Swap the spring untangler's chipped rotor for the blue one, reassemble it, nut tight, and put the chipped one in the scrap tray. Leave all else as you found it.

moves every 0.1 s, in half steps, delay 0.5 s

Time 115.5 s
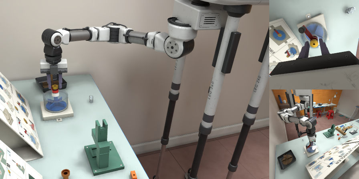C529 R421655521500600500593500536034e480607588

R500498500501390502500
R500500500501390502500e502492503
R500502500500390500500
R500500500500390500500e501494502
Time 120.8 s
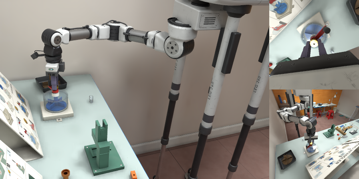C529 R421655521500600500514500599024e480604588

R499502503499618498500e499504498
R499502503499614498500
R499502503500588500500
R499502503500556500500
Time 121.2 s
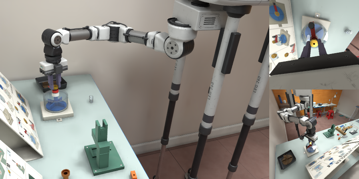C529 R421655521500600500577500564024e480606588

R499502503500526500500
R499502503500510500500
hold
hold
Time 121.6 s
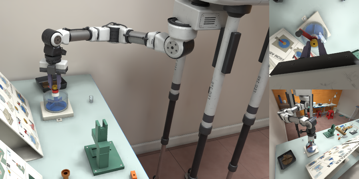C529 R421655521500600500599500484024e480608588

R500500500
hold
hold
hold
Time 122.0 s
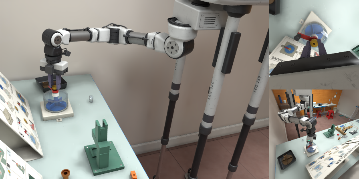C529 R421655521500600500596500472024e480609587

R500500500500500500510
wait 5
R500500500500490500500
R499502503500452500500
R499502503500412500500e502494503
R501502502500392500500
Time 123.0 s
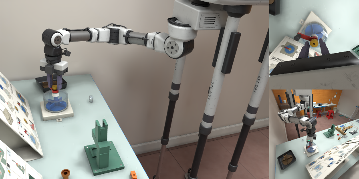C529 R421655521500600500596500472034e480609587

R500500500501390502500e498486501
R500500500501390502500
R500498500501390502500e497486499
R500498500500390500500
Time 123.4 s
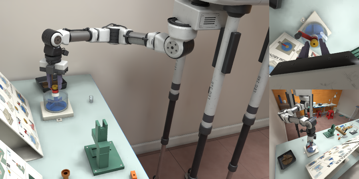C529 R421656521500600500600500503034e480608588

R500500500500390500500
R500500500500390500500e501494502
R499500498501390502500
R500500500501390502500e501490502
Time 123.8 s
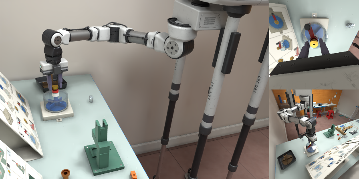C529 R421656521500600500569500573034e480606588

R500500500501388502500
R500498500500388500500e502490503
R500500500500390500500
R500500500501390502500
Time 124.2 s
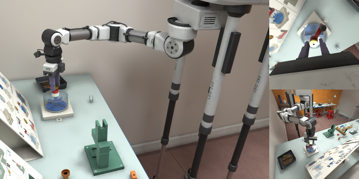C529 R421655521500600500498500600034e480605588

R500500500501390502500e498494501
R500500500501390502500
R498500501500390500500e501494502
R499496498500390500500
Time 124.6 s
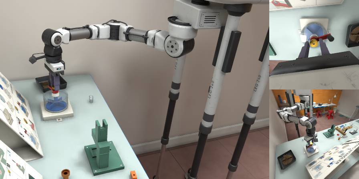C529 R421655521500600500427500569034e480603588

R500500500501390502500e501490502
R502502499501390502500
R500500500501390502500
R500498500500390500500e500496500
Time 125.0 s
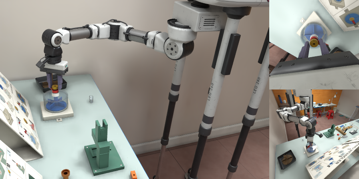C529 R421655521500600500400500497034e480603588

R500500500500388500500
R498500501501388502500e501494502
R500500500501390502500
R500498500501390502500e502490503
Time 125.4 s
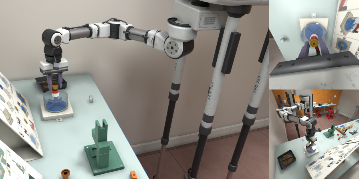C529 R421655521500600500424500435034e480602588

R500500500500400500500
R500500500500438500500
R500500500500476500500
hold
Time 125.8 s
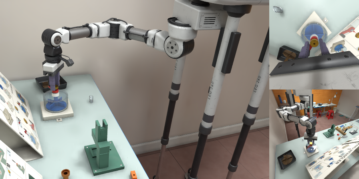C529 R420655521500600500493500400034e480601588

R500500500
R500502500500502500466
hold
R500500500
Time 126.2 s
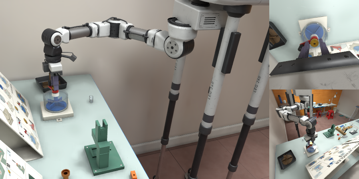C529 R421655521500600500548500412034e480600588

hold
hold
hold
R498500501500510500500
R500500500500550500500
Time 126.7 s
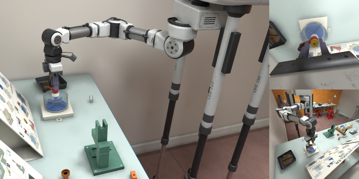C529 R420655521500600500548500412034e480601588

R500500500499592498500e500502500
R500500500499612498500
R498500501499616498500e500500500
R500500500499618498500
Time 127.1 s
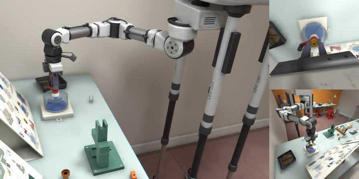C529 R421655521500600500548500412024e480601588

R500500500499618498500e501498502
R500500500499616498500
R500502500499616498500
R500502500499618498500e500504500
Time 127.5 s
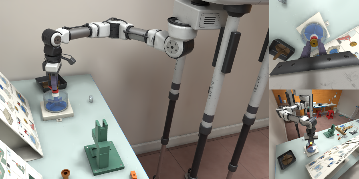C529 R421655521500600500497500400024e480601588

R500502500499618498500
R500502500499616498500
R500502500499616498500e500506500
R500502500497618499500
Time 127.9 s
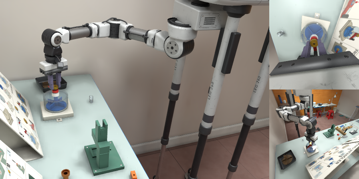C529 R421655521500600500418500443024e480602588

R500502500497618499500
R500502500499616498500e499504498
R500502500499616498500
R500502500499618498500
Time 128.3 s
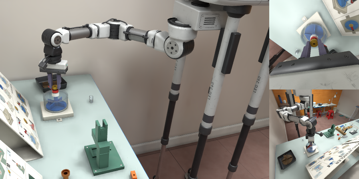C529 R421655521500600500402500522024e480603588

R500502500499618498500e503512501
R500502500497616499500e500504500
R500502500497616499500
R500504500497618499500
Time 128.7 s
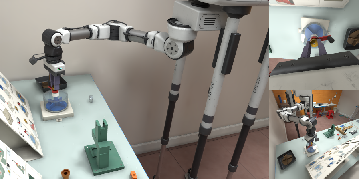C529 R421655521500600500442500581024e480604588

R500504500497618499500e504512502
R500504500497618499500
R500504500497616499500e504510502
R500504500499616498500
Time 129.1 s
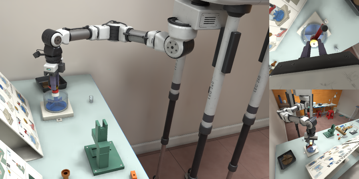C529 R421655521500600501531499595024e480605588

R500504500499608498500e503512501
R500504500499580498500
R501504502499546498500
hold
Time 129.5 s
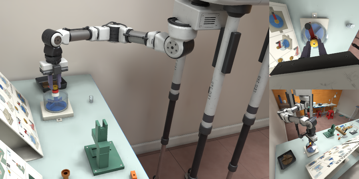C529 R421655521500600500587500550024e480607588

hold
R500500500500500500500
hold
hold
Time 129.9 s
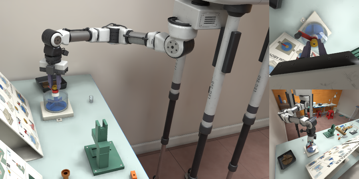C529 R421656521500600500597500476024e480609587

hold
hold
R500500500500500500510
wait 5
R500500500500480500500
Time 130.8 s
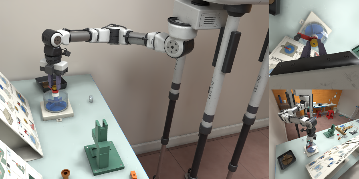C529 R421655521500600500596500472024e480609587

R500502500500440500500
R501504502500406500500e503494505
R501502502500392500500
R500500500500390500500e499484503
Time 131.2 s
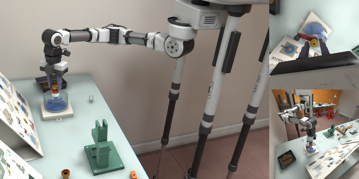C529 R421656521500600500596500472034e480609587

R499500498500388500500
R500500500501388502500
R500498500501390502500e502492503
R500500500500390500500
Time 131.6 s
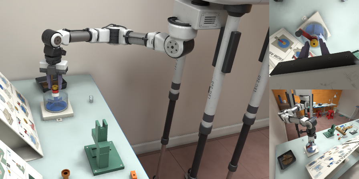C529 R421656521500600500600500508034e480609587

R500500500500390500500e498486501
R500502500500390500500
R500498500501390502500
R500498500501390502500e501492502
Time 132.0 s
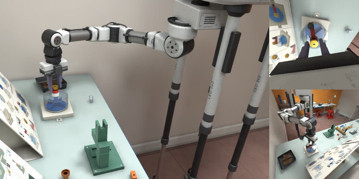C529 R421656521500600500556500583034e480606588

R500500500500390500500
R500500500500390500500e502490503
R500500500500390500500
R500498500501388502500e502494503
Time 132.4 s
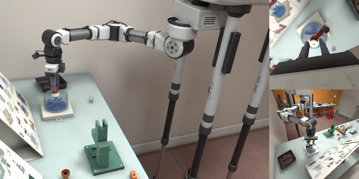C529 R421656521500600500491500600034e480605588

R500500500501388502500
R500500500501390502500e502494503
R500500500500390500500
R500500500500390500500e501492502
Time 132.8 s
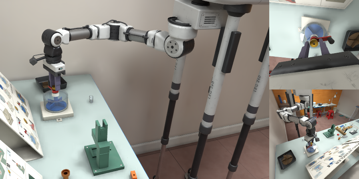C529 R421656521500600500418500557034e480603588

R500500500500390500500
R500498500501390502500e501494502
R500500500501390502500
R500500500501410502500e502494503
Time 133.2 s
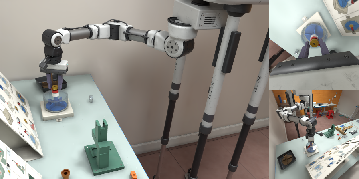C529 R421656521500600500402500482034e480602588

R500500500500450500500
hold
hold
hold
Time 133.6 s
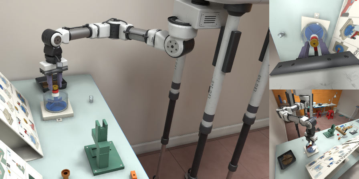C529 R421656521500600500443500418034e480602588

R500500500500500500466
hold
hold
hold
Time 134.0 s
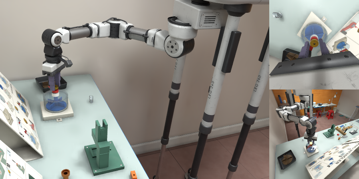C529 R421656521500600500472500404034e480601588

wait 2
R500500500500522500500
R500500500500564500500e501498502
R500500500500600500500
R501500502499614498500
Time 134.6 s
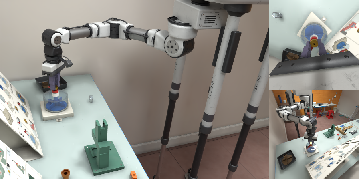C529 R421656521500600500472500404024e480601588

R501502502499616498500e500504500
R501502502499618498500
R501502502499618498500
R501502502499618498500e499506498
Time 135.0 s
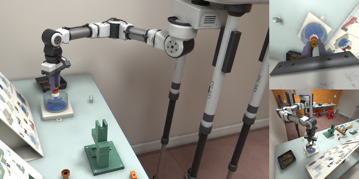C529 R421656521500600500446500416024e480601588

R501502502499616498500
R501502502499616498500e499504498
R501502502499616498500
R501502502499614498500e500504500
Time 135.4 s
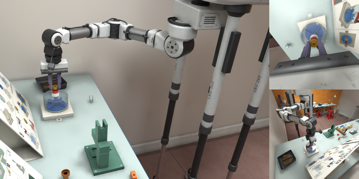C529 R421656521500600500404500473024e480602588

R501502502499604498500
R501502502499582498500
R501502502497560499500
R501502502497548499500e501500502
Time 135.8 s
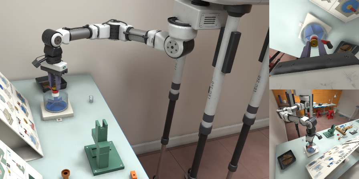C529 R421656521500600500415500552024e480603588

R501502502499542498500
R501502502499540498500
R501502502499538498500
R501502502499538498500
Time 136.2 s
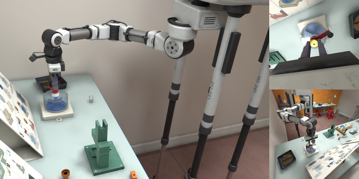C529 R421656521500600501475499597024e480605588

R501502502499540498500
R501502502499540498500
R501502502497536499500e501500502
R501502502497526499500
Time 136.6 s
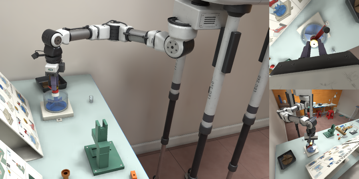C529 R421656521500600501501499600024e480604588

R500500500500498500500
hold
hold
hold
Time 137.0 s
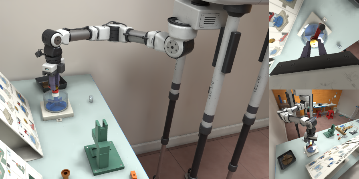C529 R421656521500600501531500595024e480606588

hold
R500500500500500500536
hold
hold
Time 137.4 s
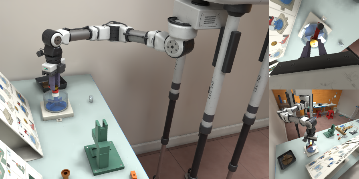C529 R421656521500600500533500595024e480605588

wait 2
R500500500
R500498500
R503476501
R506448501
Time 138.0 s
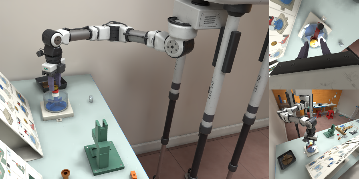C529 R421656521500600500533500595053e480605588

R521426503
R541414505e510450520
R559414507e521430529
R568418509e529422534
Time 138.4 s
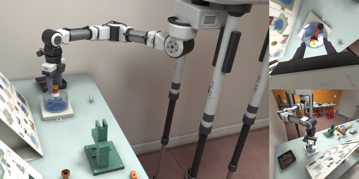C529 R421655521500600500533500595060e480605588

R562432508e530424528
R547446506e524442518
R525468503e516464511
R510486501e508486505
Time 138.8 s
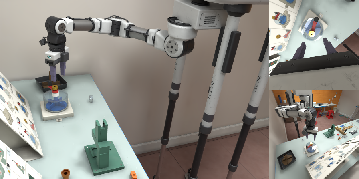C529 R428638522500600500533500595060e482595592

hold
hold
R500502500500498500500
R500502500
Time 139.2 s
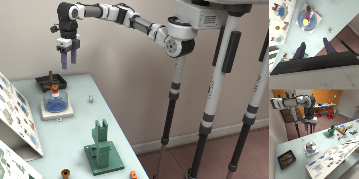C529 R438627523500600500533500594060e487584596

hold
hold
hold
hold
hold
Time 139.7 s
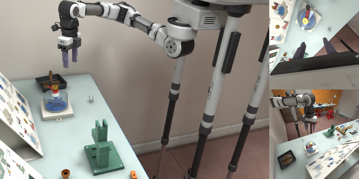C529 R438626523500600500532500595060e488583596

hold
hold
hold
hold
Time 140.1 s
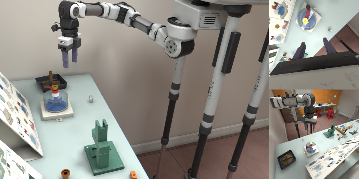C529 R438626523500600500532500595060e488583596

hold
hold
hold
hold
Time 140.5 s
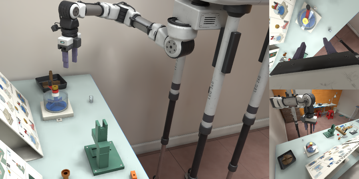C529 R438626523500600500532500595060e488583596

done
